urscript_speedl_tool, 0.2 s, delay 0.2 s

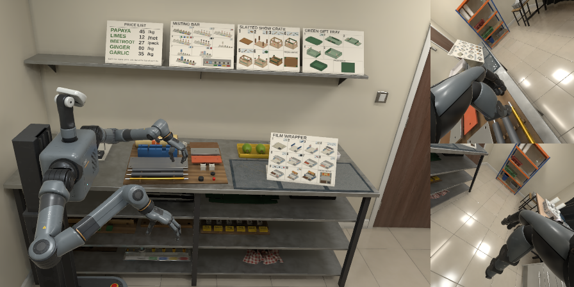R -160 944 1102, 0 100 0, 100 0 3, 96, tips 17 -13 122, 29 106 123, 6 107 125, -18 107 121. L -163 953 1737, -1 100 2, -100 -1 5, 35, tips 17 -21 123, 26 -73 125, 6 -73 125, -15 -73 121. Base. Camera 1131, 2 43 90, 100 -6 0

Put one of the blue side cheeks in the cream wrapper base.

speedl(in_tool([0.000, 0.000, 0.000, 0.00, 0.00, 0.00]), a=5) # right
rq_move(0) # right
set_thumb([0.000, 0.000, 0.000]) # right
set_index([0.000, 0.000, 0.000]) # right
set_middle([0.000, 0.000, 0.000]) # right
set_ring([0.000, 0.000, 0.000]) # right
speedl(in_tool([-0.249, -0.070, 0.041, 0.02, -0.11, 0.69]), a=5) # left
rq_move(160) # left
set_thumb([0.000, 0.000, 0.000]) # left
set_index([0.000, 0.000, 0.000]) # left
set_middle([0.000, 0.000, 0.000]) # left
set_ring([0.000, 0.000, 0.000]) # left
set_base([0.000, 0.000, 0.00])
